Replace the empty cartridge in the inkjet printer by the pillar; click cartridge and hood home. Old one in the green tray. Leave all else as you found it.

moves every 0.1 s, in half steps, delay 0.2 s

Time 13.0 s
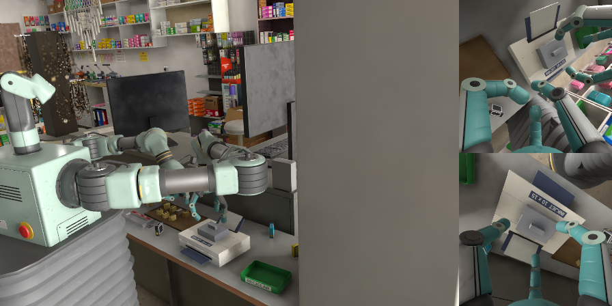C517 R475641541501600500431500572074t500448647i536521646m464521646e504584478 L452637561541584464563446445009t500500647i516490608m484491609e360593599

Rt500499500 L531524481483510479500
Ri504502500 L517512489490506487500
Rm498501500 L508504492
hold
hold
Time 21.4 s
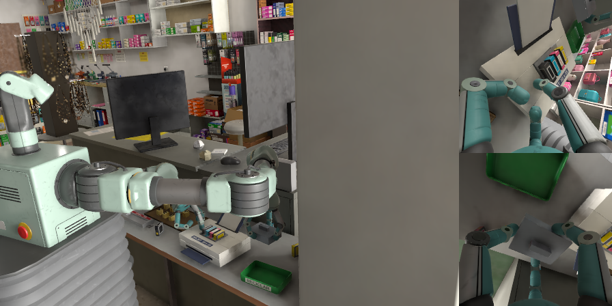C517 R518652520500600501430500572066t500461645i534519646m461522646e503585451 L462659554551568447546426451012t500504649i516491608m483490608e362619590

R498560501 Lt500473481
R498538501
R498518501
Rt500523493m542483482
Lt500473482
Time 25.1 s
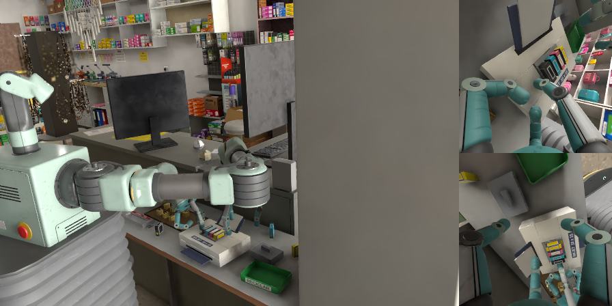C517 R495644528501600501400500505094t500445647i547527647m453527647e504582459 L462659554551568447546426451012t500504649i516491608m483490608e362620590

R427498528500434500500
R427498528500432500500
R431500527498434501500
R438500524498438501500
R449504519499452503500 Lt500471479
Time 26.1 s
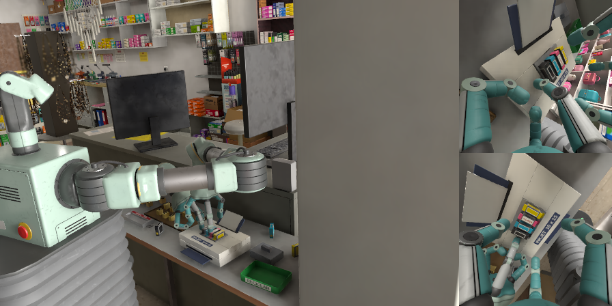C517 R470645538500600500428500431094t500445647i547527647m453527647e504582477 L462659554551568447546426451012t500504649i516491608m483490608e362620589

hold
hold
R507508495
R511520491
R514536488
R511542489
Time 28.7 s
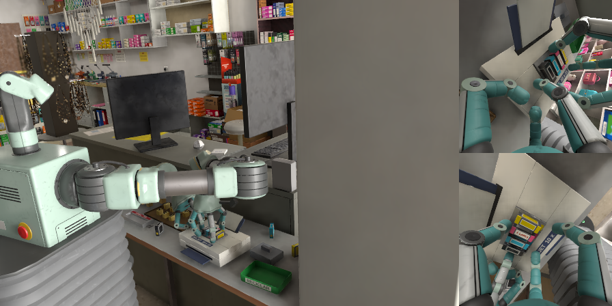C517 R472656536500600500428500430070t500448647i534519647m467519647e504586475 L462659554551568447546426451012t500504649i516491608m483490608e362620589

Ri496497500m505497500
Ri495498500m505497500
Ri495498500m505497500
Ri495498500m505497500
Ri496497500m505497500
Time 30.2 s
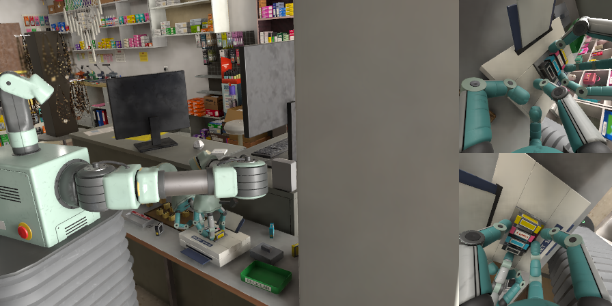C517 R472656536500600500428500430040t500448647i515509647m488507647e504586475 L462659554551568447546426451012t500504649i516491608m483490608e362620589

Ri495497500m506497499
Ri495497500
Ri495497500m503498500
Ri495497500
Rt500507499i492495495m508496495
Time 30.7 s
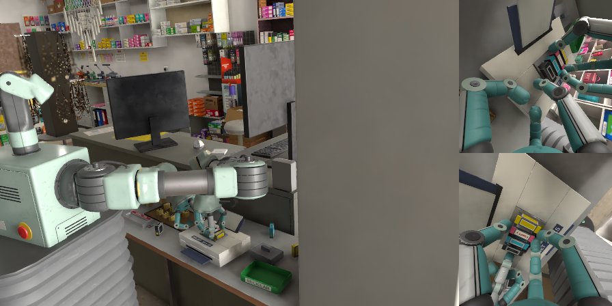C517 R472656536500600500428500430030t500448647i509505647m495503647e504586475 L462659554551568447546426451012t500504649i516491608m483490608e362620589

Rt500521497i477487482m523487482
Rt500534491i467482467m534481466
Rt500537489i464481463m536480461
Rt500537488i464481463m537479461
hold
Rm537479461
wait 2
R499494498
R499490498
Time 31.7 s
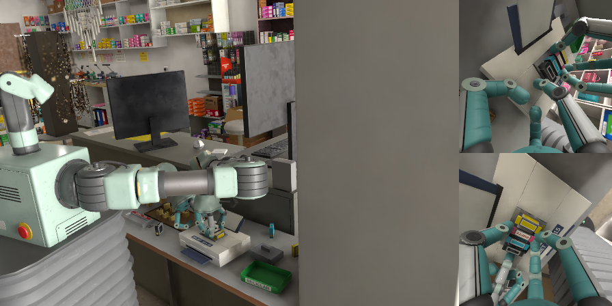C517 R472656536500600500428500431023t500453646i506502645m496502646e504586475 L462659554551568447546426451012t500504649i516491608m483490608e362620589

R499486498
R497482499
R498478501
R498474501
R498470501
R499482498
R500486500
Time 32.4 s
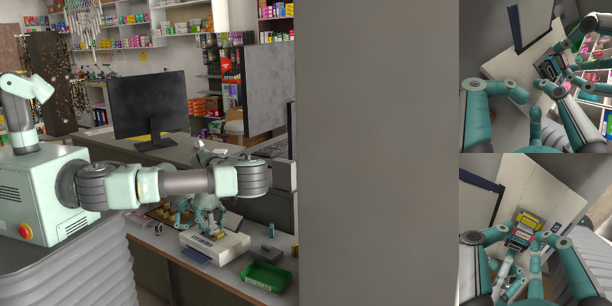C517 R472653536500600500428500430022t500453646i506502646m496502646e504585475 L462659554551568447546426451012t500504649i516491608m483490608e362620590

R500486500
R498488501
hold
hold
hold
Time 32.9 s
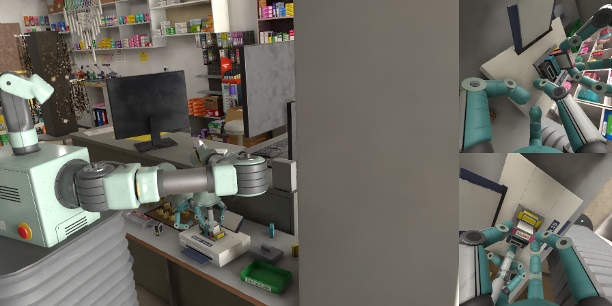C517 R472650536500600500428500431022t500453646i506502646m496502646e504583474 L462659554551568447546426451012t500504649i516491608m483490608e362620589

R500486500 L492526506t500472481
R503474497 L490516506
R515460479 L490502506
R532456456 L487490510
R552466428 L481472517
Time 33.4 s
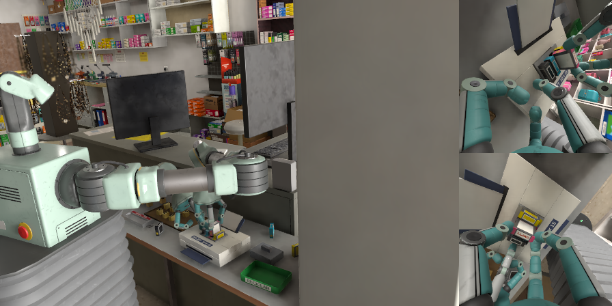C517 R472648536500600500428500430022t500453646i506502646m496502646e504583474 L462658554551568447547427451011t500502648i516491608m483490608e362620590

R567480407 L472456522t500482484
R577492394 L459440537t500492491
R579496389 L447428550t500513509
R579496389 L436432564t500519514
R580498391 L433438567t500520515
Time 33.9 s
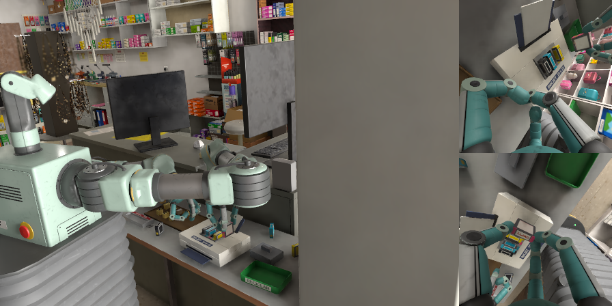C517 R485643520500600500428500430022t500453646i506502646m496502646e503581455 L458651559549570449549429450025t500476629i516491608m483490608e359615594

R581498393 L444452558
R579502393 L459464541t500507505
R571516401 L476480521t500503502
R560532414
R540540444
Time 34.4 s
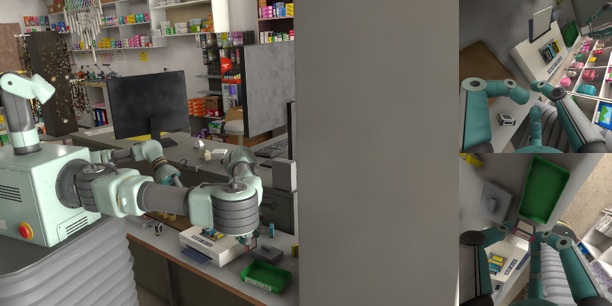C517 R502643497500600500428500431022t500453646i506502646m496502646e495583429 L447640571549570449549429450010t500499646i516491608m483490608e348608602

R520538470e489508483
R507524491e497508499 L498498501
hold
hold
R497498499
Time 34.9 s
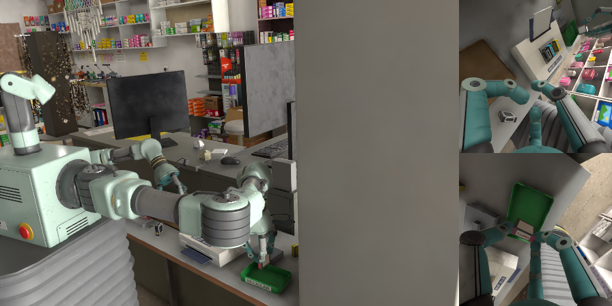C517 R509651488500600500428500430022t500453646i506502646m496502646e490585420 L446640571549570449549429449009t500500646i516491608m483490608e347607602

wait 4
R496496500
hold
hold
R497496497
hold
hold
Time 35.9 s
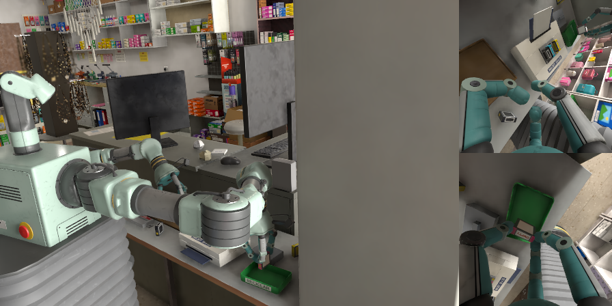C517 R509651488500600500428500430022t500453646i506502646m496502646e490585420 L446640571549570449549429449009t500500646i516491608m483490608e347607602

hold
R497510499
R497524499
R497544499
R497554499
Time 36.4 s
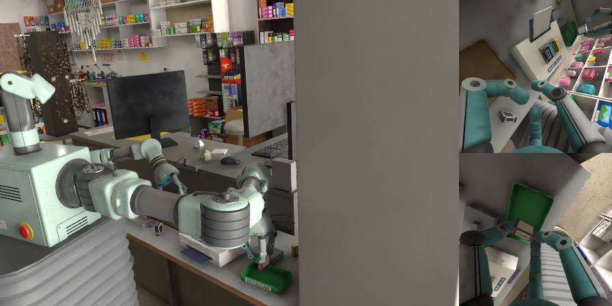C517 R509652487500600500428500430022t500453646i506502646m496502646e490585420 L446640571549570449549429449009t500500646i516491608m483490608e347607602

R497548499
R497534499502500499500
R497518499
hold
hold
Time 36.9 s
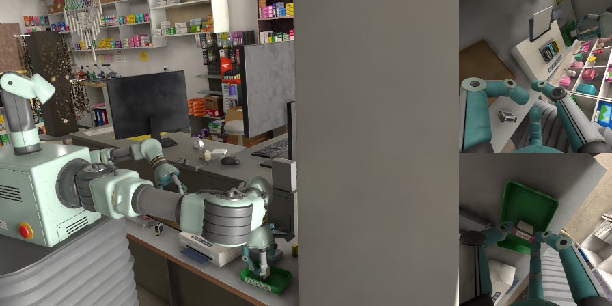C517 R509661487500600500428500430022t500453646i506502646m496502646e491585421 L446640571549570449549429449009t500500646i516491608m483490608e347607602

hold
Rt500528493i470484474m530483472
R498494501t500510499i489494493m512493493
Rt500499500i501500500m499500500
Rt500498500i501501500m498501500
R497494499t500497500i502501499m497501499
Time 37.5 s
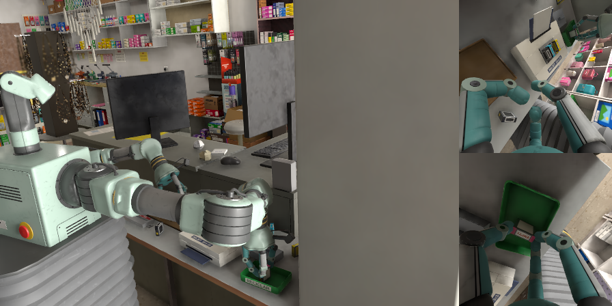C517 R509662487500600500428500431024t500452646i507503646m496503647e491585421 L446640571549570449549429449009t500500646i516491608m483490608e347607602

R497492499t500497500i502501499m497501499
R497484499t500488500i517510500m482510499
R498470501t500504501i514509501m484509501
R507450506t500512501m487508501
R520436516500496500500t500513500
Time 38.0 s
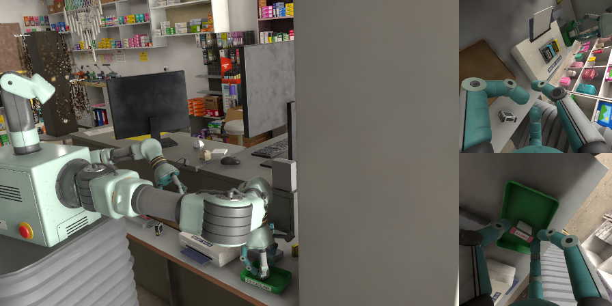C517 R509661488500600500428500431044t500443646i516508646m486508646e491585421 L446640571549570449549429449009t500500646i516491608m483490608e347607602

R550446538500484500500t500511500i501501500m498501500
R577466559500472500500t500512500
R597486572500464500500t500512500
R604494578500462500500t500513500
R606496577499462498500t500511496i485492493m515491493
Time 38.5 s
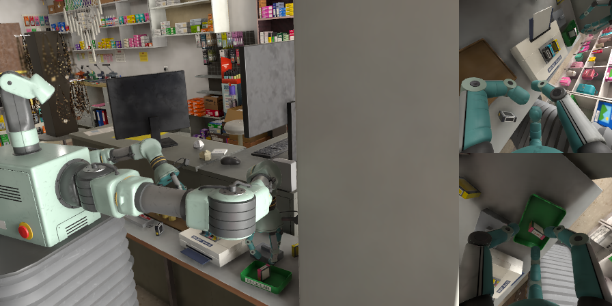C517 R518651494500600500435500424043t500463647i522513647m477513647e493584426 L446640571549570449549429449009t500500646i516491608m483490608e347607602

R606496577499462498500t500503500i500501500m500500499e537490621 Le502500499
R606496577499462498500t500501501i503502501m498502501
R604494578501464497500t500499502
R600494573501466497500
R590496564501470497500
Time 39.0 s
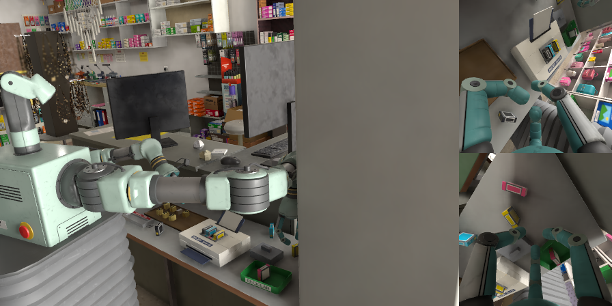C517 R540651510499600500458499409034t500473647i520512646m480512646e502582449 L446640571549570449549429449009t500500646i516491608m483490608e347607602

R568496550501476497500m499500500
R547496535501484497500
R524496516501490497500
R509496507
R500496500
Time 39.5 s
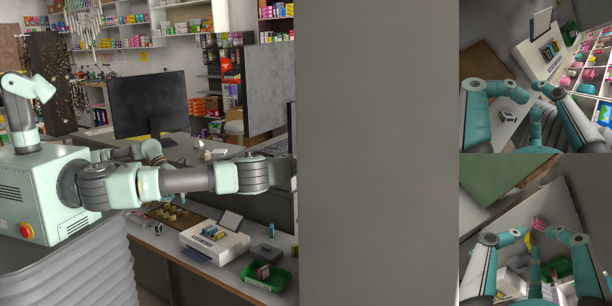C517 R556651522499600500476500403037t500474647i523513647m478513647e504582474 L446640571549570449549429449009t500500646i516491608m483490608e347607602

hold
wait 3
R495496498
hold
hold
hold
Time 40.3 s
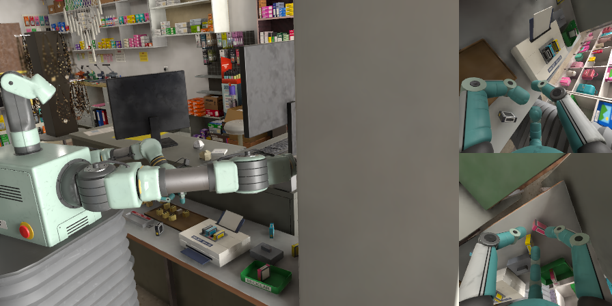C517 R557651523500600500477500403037t500474647i523513647m477513647e504583476 L446640571549570449549429449009t500500646i516491608m483490608e347607602

R497504497
R496512495
R495526493
R495534493
R496538495
R497536497
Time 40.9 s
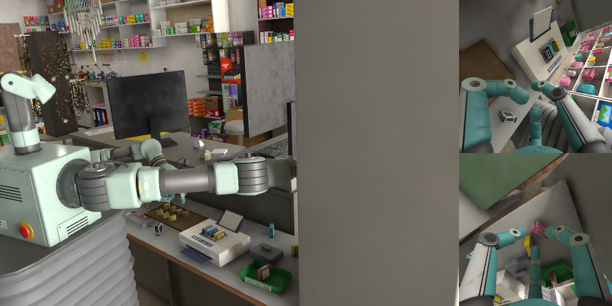C517 R557654522500600500477500403037t500474647i523513647m477513647e504584475 L446640571549570449549429449009t500500646i516491608m483490608e347607602

R497530499
R497524499
hold
R495504498
hold
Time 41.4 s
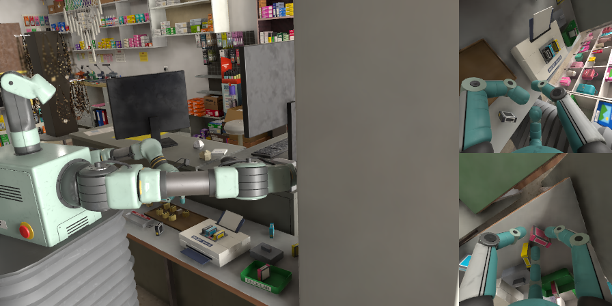C517 R557662522500600500477500403037t500474647i523513647m477513647e504587476 L446640571549570449549429449009t500500646i516491608m483490608e347607602

R495496498t500505500i496498500m504498500
Rt500506500i496497500
Rt500506500i496497500m505497500
Rt500506500i495497500m505497500
Rt500506500i495497500m505497500
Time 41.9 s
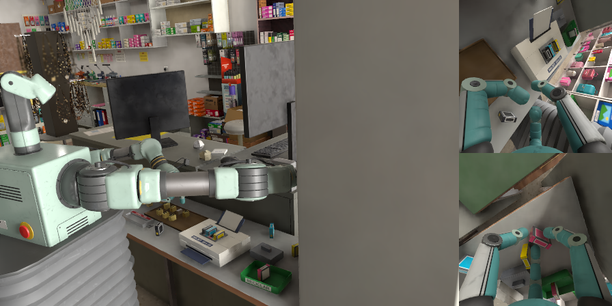C517 R557662522500600500477500403029t500478647i520512647m480511647e504588476 L446640571549570449549429449009t500500646i516491608m483490608e347607602

Rt500506500i495497500m505497500
Rt500506500i495497500m505497500
Rt500506500i495497500m505497500
Rt500501500i495497500m501499500
Rt500504498i495497497m506497497
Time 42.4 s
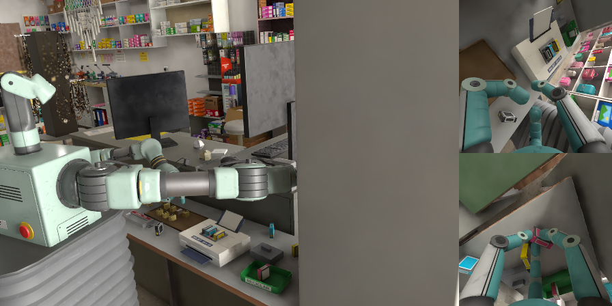C517 R557662522500600500477500403015t500486647i514508647m486508647e504588476 L446640571549570449549429449009t500500646i516491608m483490608e347607602

Rt500509495i490494493m511493493
hold
hold
hold
R496482500m510495495
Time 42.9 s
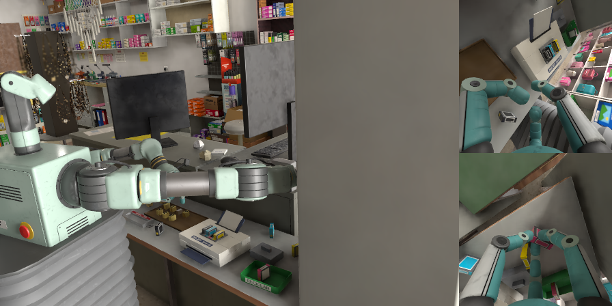C517 R557662522500600500477500403011t500488647i512507646m488507647e504588476 L446640571549570449549429449009t500500646i516491608m483490608e347607602

R497466499
R497436499
R495408498
R486384502
R469378504498502501500
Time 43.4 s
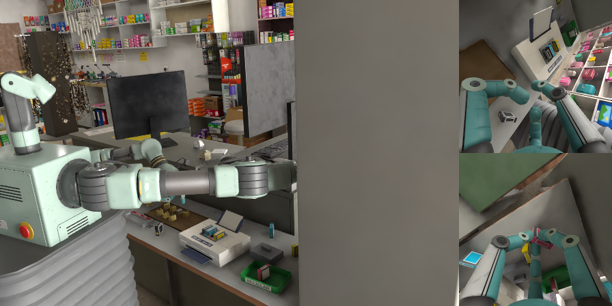C517 R557657522500600501477501403011t500488647i512507646m488507647e504586476 L446640571549570449549429449009t500500646i516491608m483490608e347607602

R434402514502510504500
R401436522504520505500
R376470526507528506500i490495495m510493494
R366486528509530505500t500509496i489495495m511493494
R363494529509530505500t500510495i488494494m512492493
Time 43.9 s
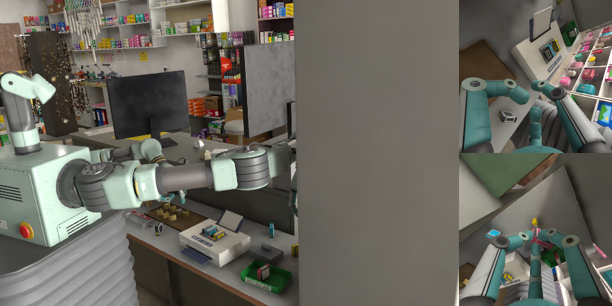C517 R546637525499600502471502404011t500488647i512507646m488507647e504576468 L446640571549570449549429449009t500500646i516491608m483490608e347607602

R361496530509528505500t500511494i487493493m514492492
R361496530509528505500
R363498529509528505500
R363498531508528503500t500510495
R363498529508530503500e501502508
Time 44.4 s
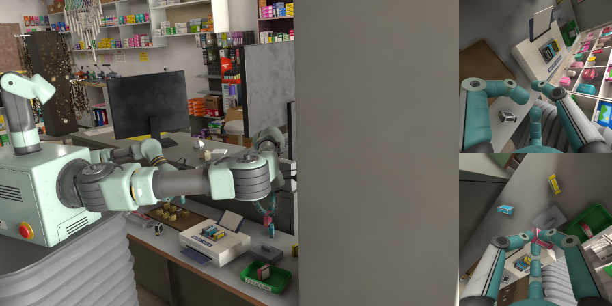C517 R518637531498600508451506413011t500489646i512507646m488507647e504578458 L446640571549570449549429449009t500500646i516491608m483490608e347607602

R362496532510530502500e502498521
R363498529510528504500
R373506527510526502500
R391516524508524503500
R426528516
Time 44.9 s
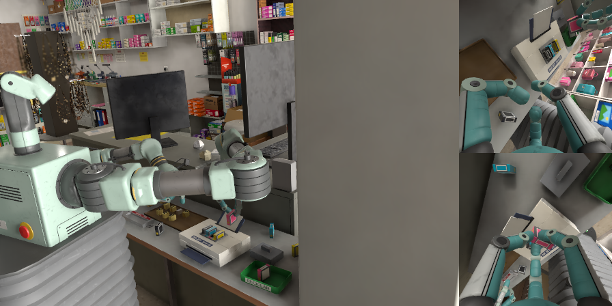C517 R490637538499599515435511425011t500489646i512507646m488507647e504579459 L446640571549570449549429449009t500500646i516491608m483490608e347607602

R460530508
R486524502
hold
hold
Rt500509495i486494492
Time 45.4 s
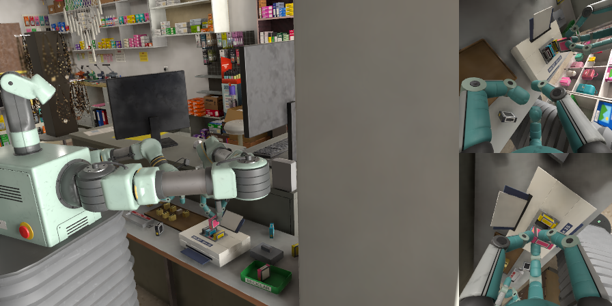C517 R479642541499598518428512431011t500489646i512507646m488507647e504581465 L446640571549570449549429449009t500500646i516491608m483490608e347607602

hold
R497496499
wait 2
R497498499500502500500
R498504501
R498508501501504502500
